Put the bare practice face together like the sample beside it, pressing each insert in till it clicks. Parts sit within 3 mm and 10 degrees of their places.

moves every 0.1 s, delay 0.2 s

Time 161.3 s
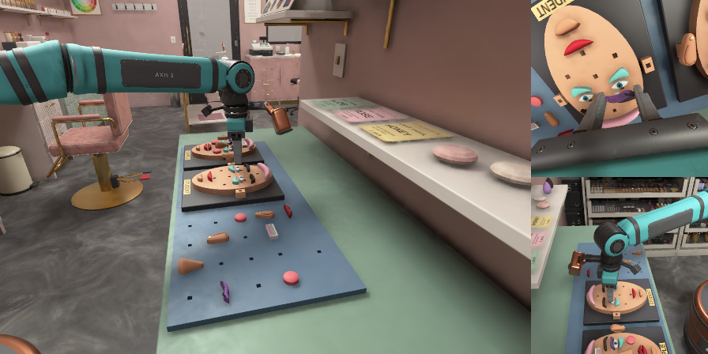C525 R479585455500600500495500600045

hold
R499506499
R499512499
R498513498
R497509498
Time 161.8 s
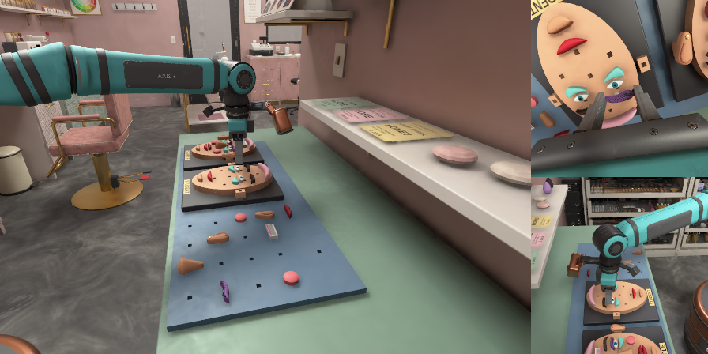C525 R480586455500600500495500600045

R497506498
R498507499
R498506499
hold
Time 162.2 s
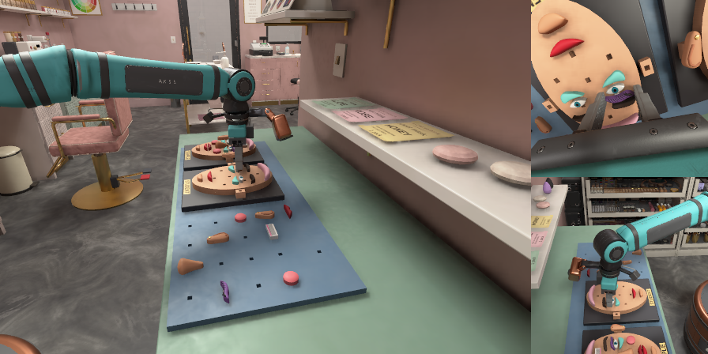C525 R479590455500600500495500600045

hold
hold
R499506499
R499513499
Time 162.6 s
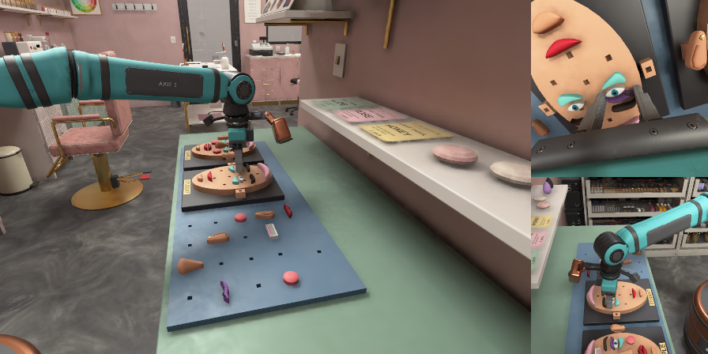C525 R479592455500600500495500600045

R499513499
R499510499
R499505499
R499500499499500501510
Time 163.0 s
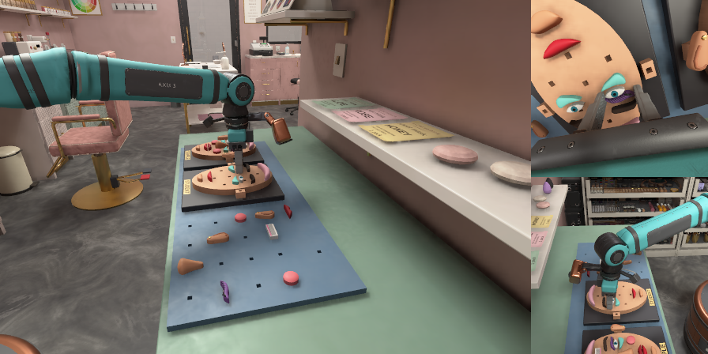C525 R479592455501600500495500600045

R499499499500500501505
R499497498500500500500
hold
hold
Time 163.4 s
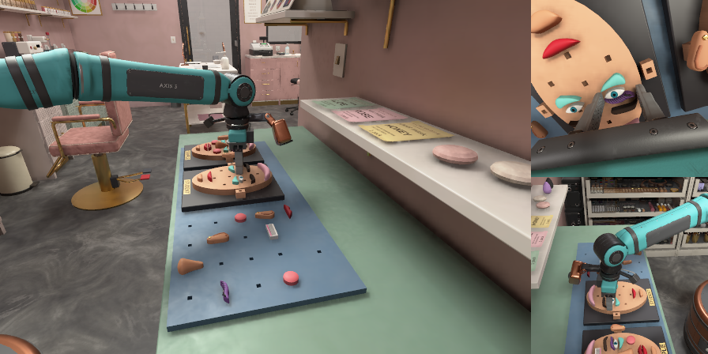C525 R479593455500600500495500600050

hold
hold
R499490500
R499482497
R500477486500499500500
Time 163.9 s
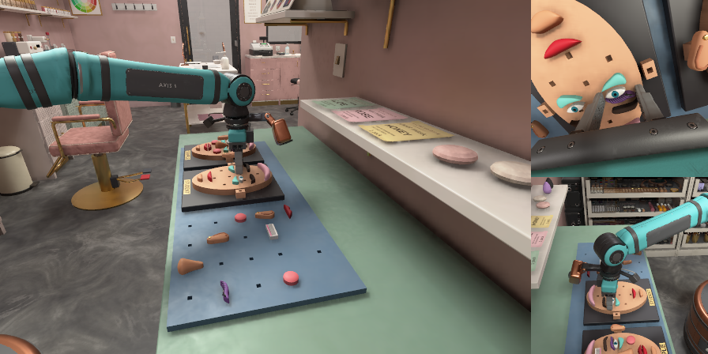C525 R479593455500600500495500600050

R500479471500498500506
R502485454500496500500
R502491442500495500500
R502496435500494500500
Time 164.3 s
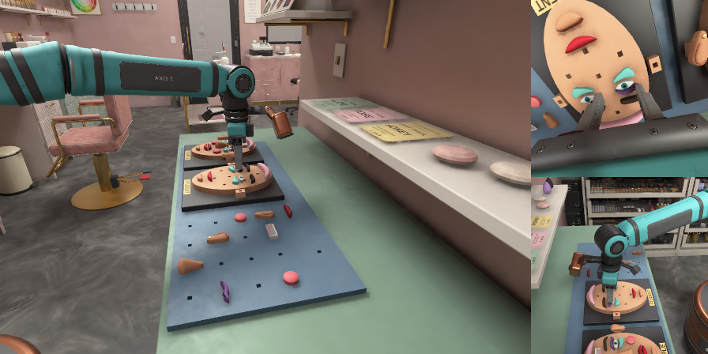C525 R479586449500600500493500600056

R502497432500494500500
R502498432500494500500
R502498432500494500500
R502498432500494500500
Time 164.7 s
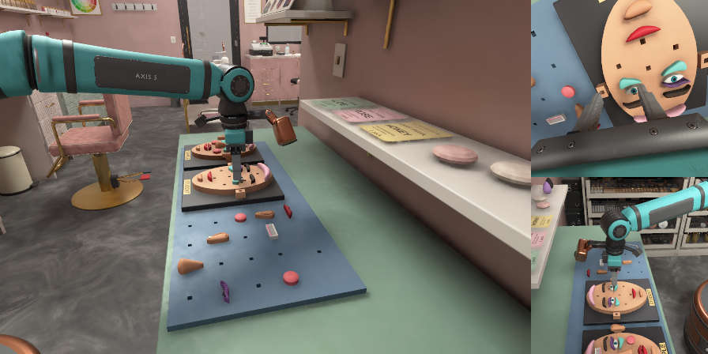C525 R480585427500600500486500599056

R502498432499494499500
R502498432499495499500
R502499432499495500500
R502499432500495500500
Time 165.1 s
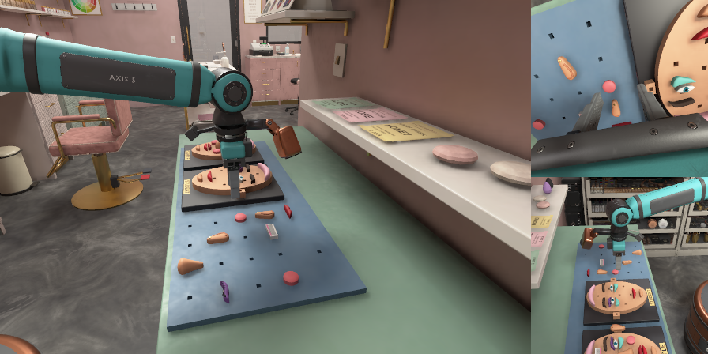C525 R480585404500600500479500598056

R502499432500494500500
R502499432500494500500
R502500432499494500500
R502504432499494500500
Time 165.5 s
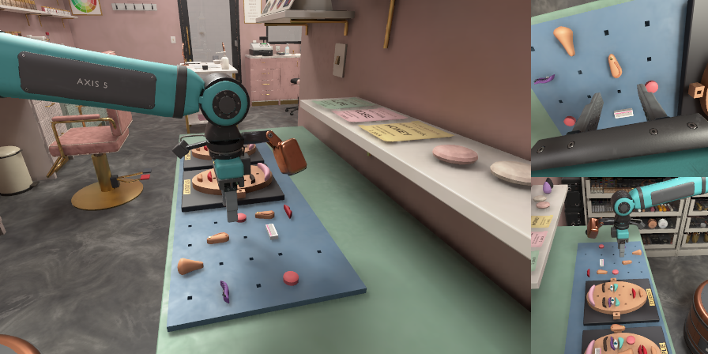C525 R480585380500600501473500596056

R502508434499494500500
R502513439500495500500
R502517447500495500500
R501519461
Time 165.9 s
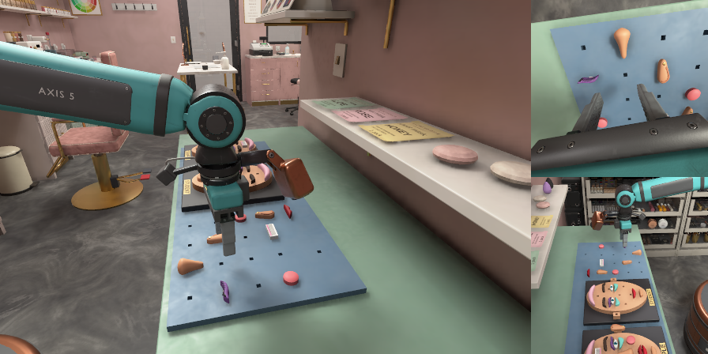C525 R480587357500600500466500594056

R500519475499497500500
R500512488
R499506495
hold
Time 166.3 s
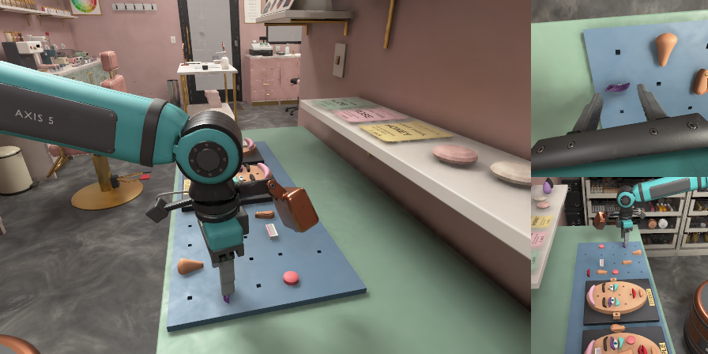C525 R481594344500600500462500592056

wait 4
R499498501
hold
hold
hold
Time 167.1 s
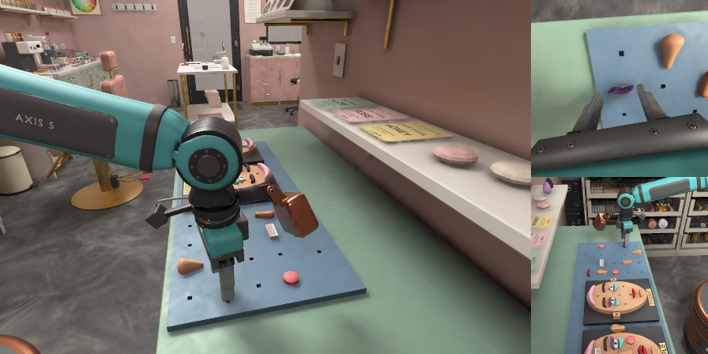C525 R481595343500600500461500592056

R499507500
R499514500
R499517500
R499513500
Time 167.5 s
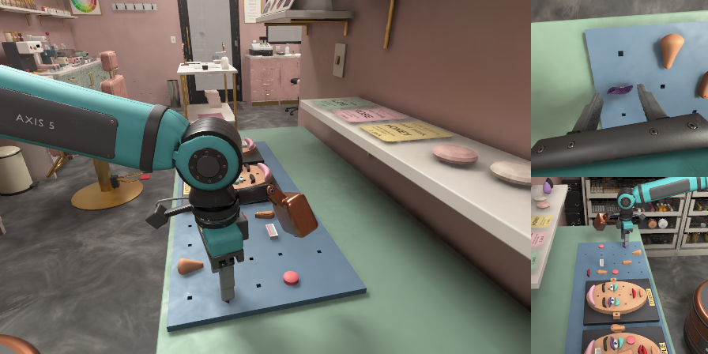C525 R480596344500600500461500592056

R499507500
hold
hold
hold
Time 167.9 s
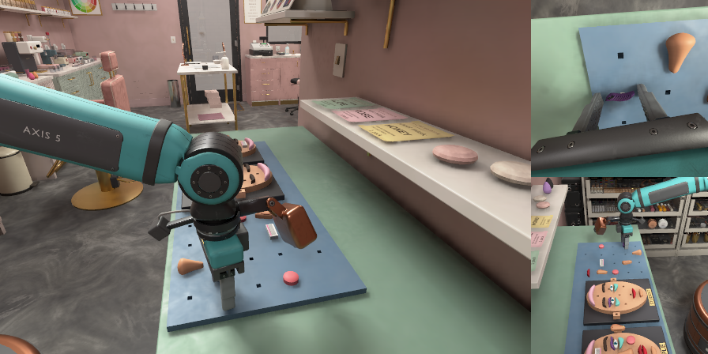C525 R480601344500600500461500592056

R499499500500500499460
R499499500500500499460
R499499500500500500460
R499499500500500500490
R499499500500500500490
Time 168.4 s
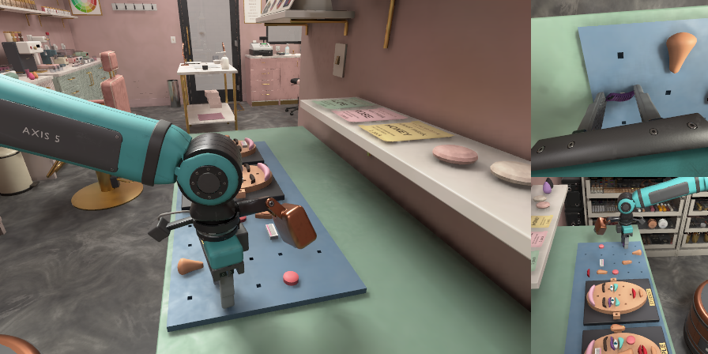C525 R480601344500600500461500592045

R499499500500500500490
hold
hold
hold
hold
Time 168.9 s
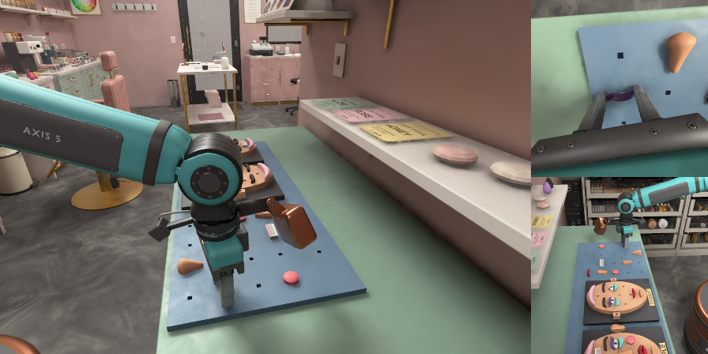C525 R480601344500600500461500592045

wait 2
R499489500
R499479501
R499466508
R499461519
R500461537
R500467552
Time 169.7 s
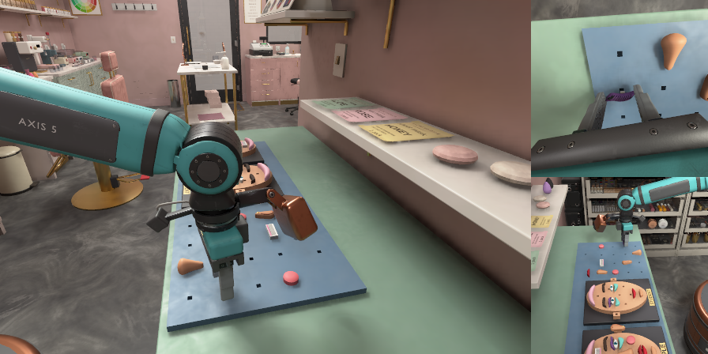C525 R480595344500600500461500592045

R500477564
R500486569
R499493570
R499497571
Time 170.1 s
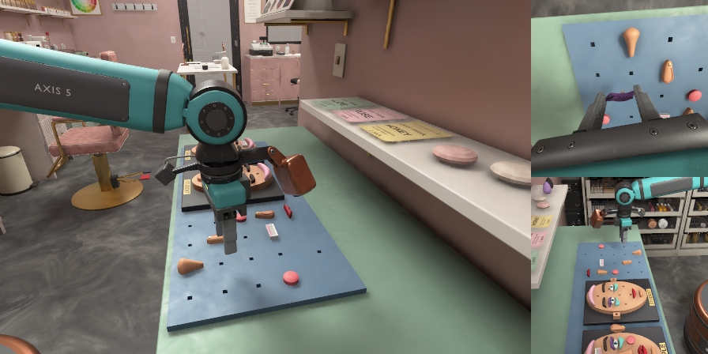C525 R481584360500600499461501592045

R499498570
R499499571
R500499570
R500499570
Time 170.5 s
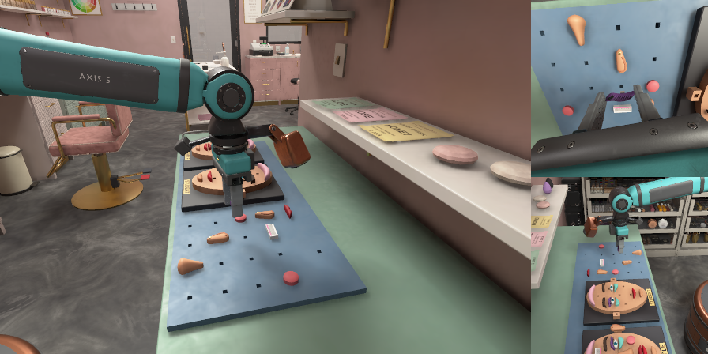C525 R482582385500600499461501592045

R500499570
R500499570
R499500566
R499502559
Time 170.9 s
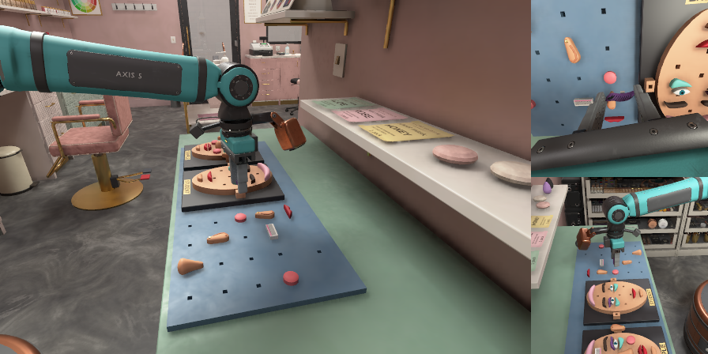C525 R483582409500600499461501592045

R499505546
R500508533
R499506518
hold
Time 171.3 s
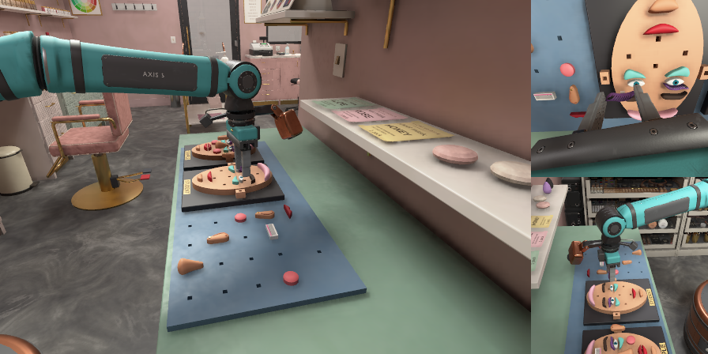C525 R484583431500600499461501592045

R499499501
hold
hold
hold
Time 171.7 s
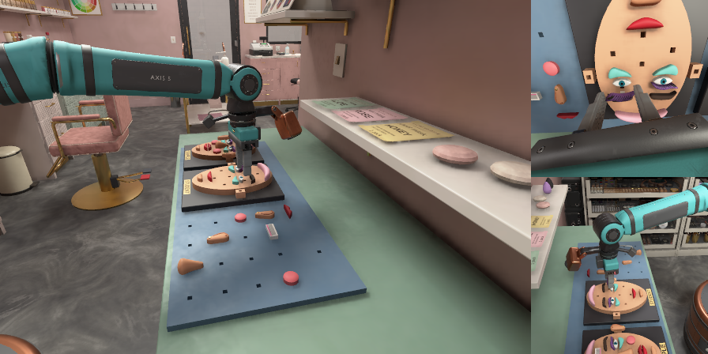C525 R484585436500600500461500592045

hold
hold
R499498498
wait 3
R499505499
R499511499
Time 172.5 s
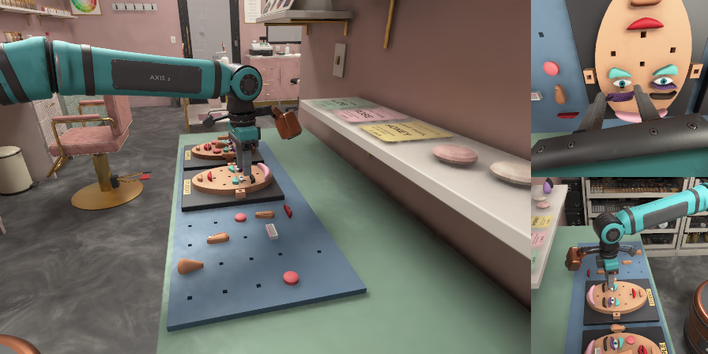C525 R484585436500600500461500592045

R498512498
R497509498
R497507498
R498507499
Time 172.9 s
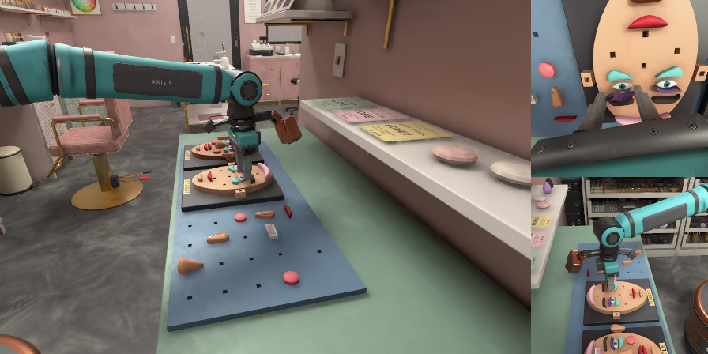C525 R484589436500600500461500592045

hold
R499503499500500500500
hold
hold
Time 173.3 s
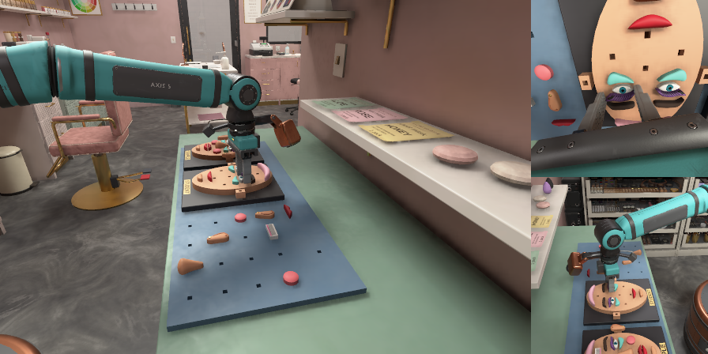C525 R484591436500600500461500592045

hold
R499506499
R499512499
R499513499
R499510498
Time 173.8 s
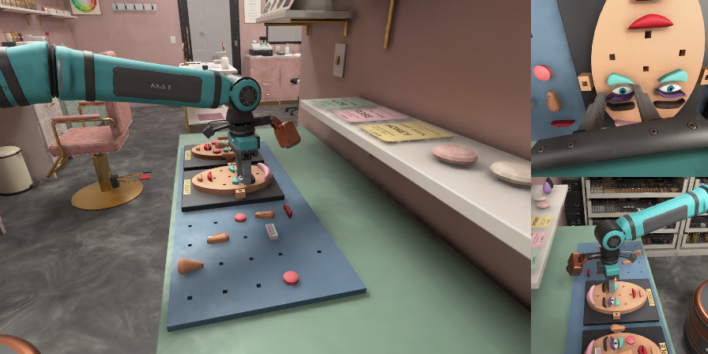C525 R484592436500600500461500592045

R499505498
R499500498499499501510
R499498498499499501505
R499497499500500500500
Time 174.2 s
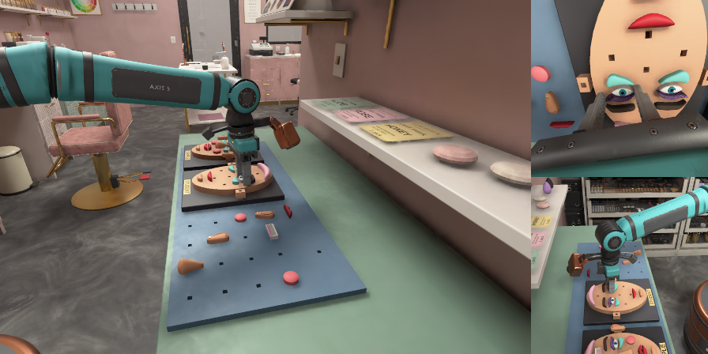C525 R484592436501600500462500592045

hold
hold
hold
hold
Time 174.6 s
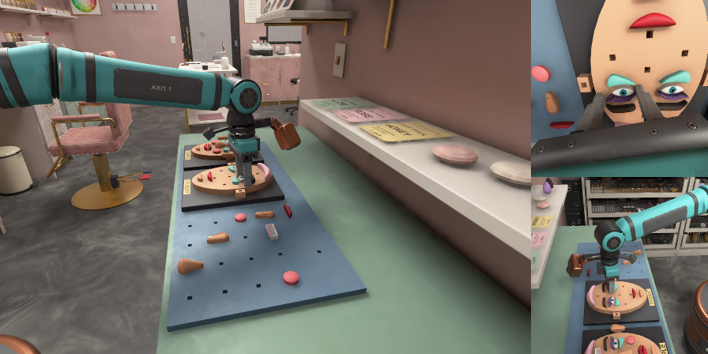C525 R484593435500600500461500592050

R499490499
R500482497
R504477487500501500500
R510479473500502500506
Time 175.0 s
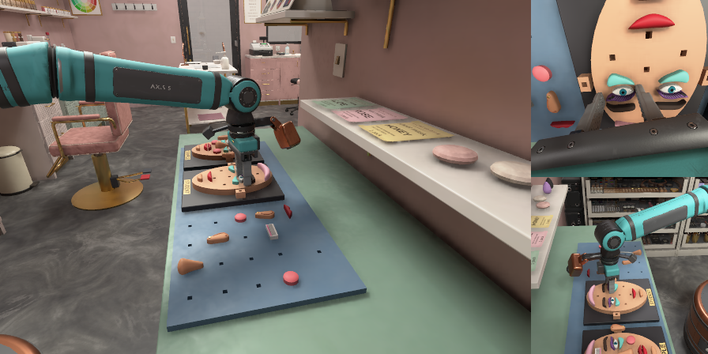C525 R484591435500600500461500592050

R517486457500504500500
R521491446500505500500
R523497440500506500500
R523500438500506500500
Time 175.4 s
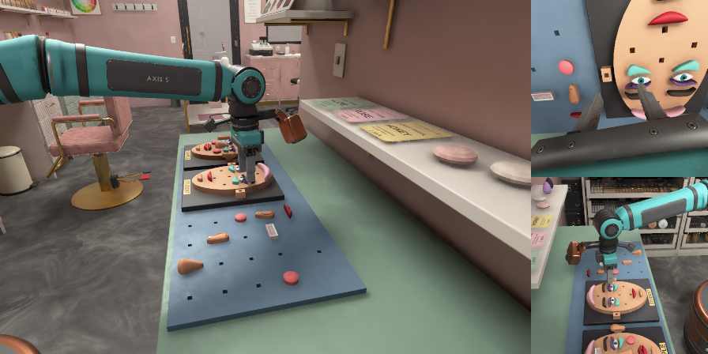C525 R487585426500600500464500593056

R523504438500506500500
R523507439500506500500
R522512444500505500500
R519516451499505500500
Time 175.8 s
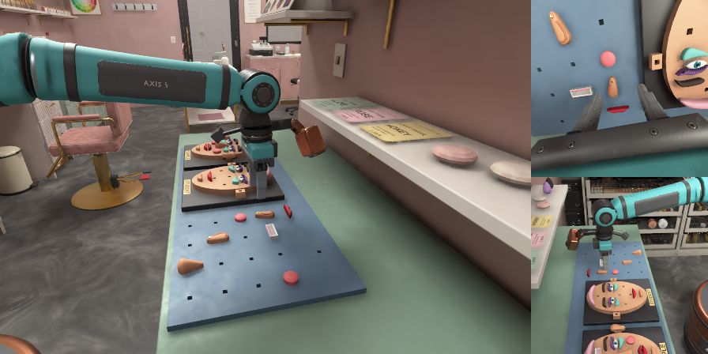C525 R495586404500600500471500596056

R514519464499504499500
R508519476499503499500
R503513488
hold
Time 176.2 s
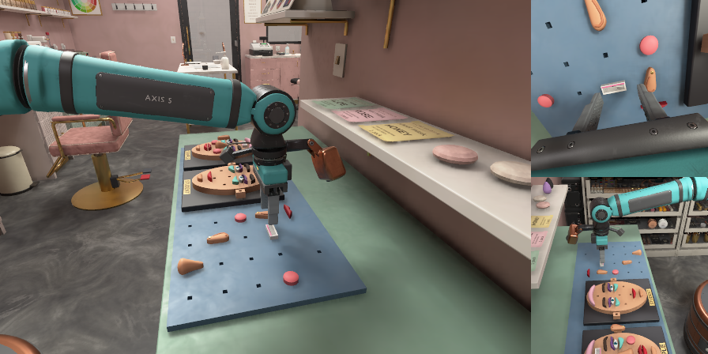C525 R501592388500600500477500597056

R499500499500500500500
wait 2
R499506499
R499513499
R499516499
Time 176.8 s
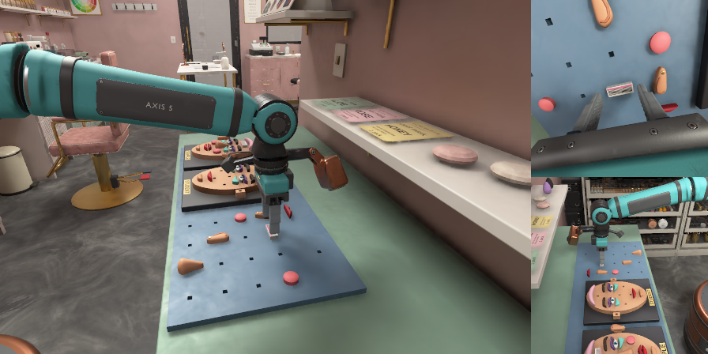C525 R502595386500600500478500597056

R500513499
R500507499
hold
hold
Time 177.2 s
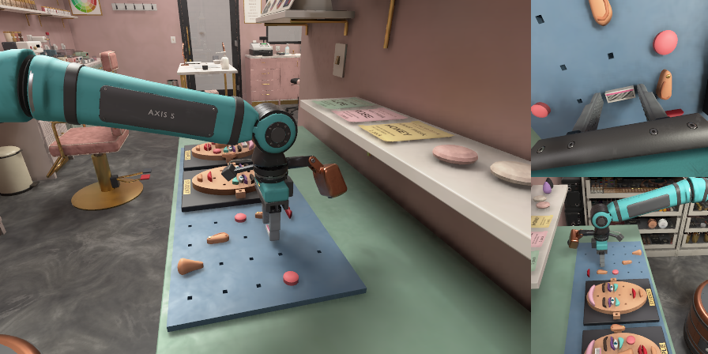C525 R502600386500600500478500597056

hold
R499499500500500500460
R499499500500500500460
R499499499500500500460
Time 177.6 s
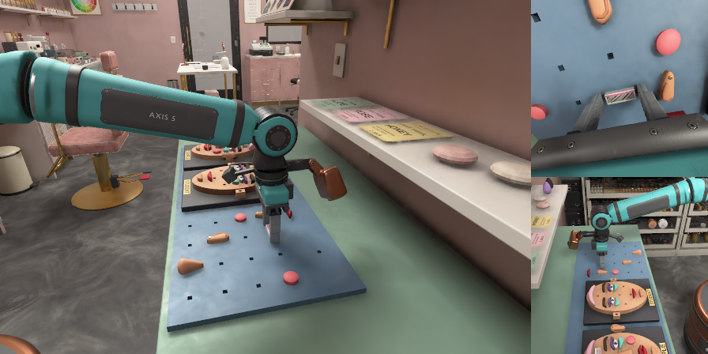C525 R502601386500600500478500597056

R499499499500500500490
R499499499500500500490
R499499499500500500490
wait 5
R499489499
R499479500
R498466507
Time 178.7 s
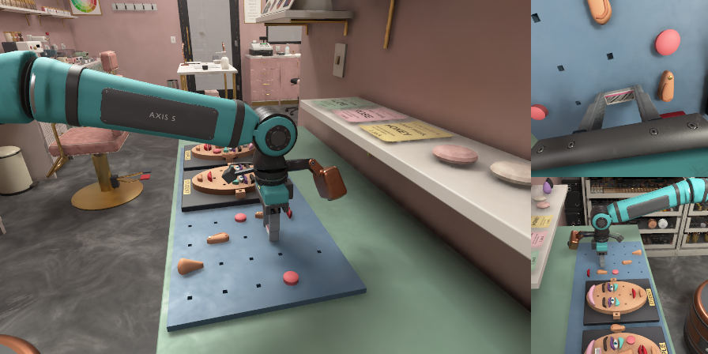C525 R502601386500600500478500597045

R496461516
R493463532
R490468546
R489476557
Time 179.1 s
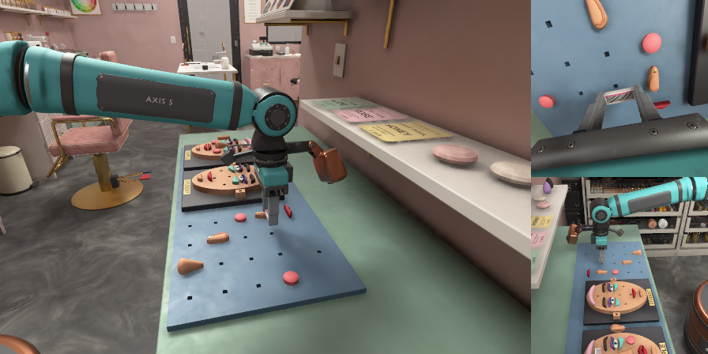C525 R501590390500600500478500597045

R487483562
R487491564
R487496564
R487498564
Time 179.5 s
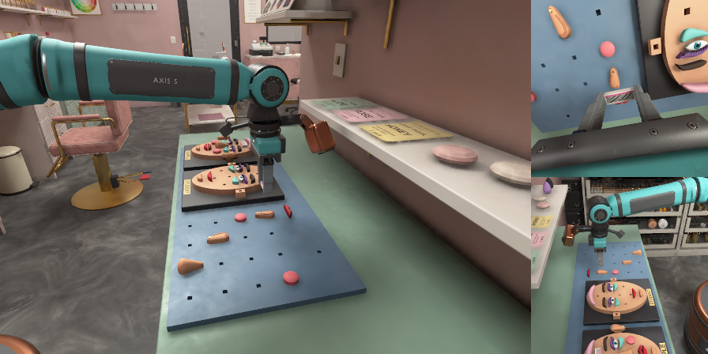C525 R498582410500600499478501597045

R487499563
R488500559
R489502553
R492506541
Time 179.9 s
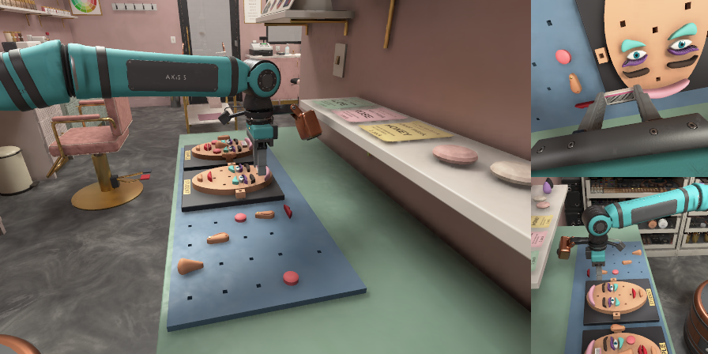C525 R495582432500600499478501597045

R494507529
R496506516
hold
hold
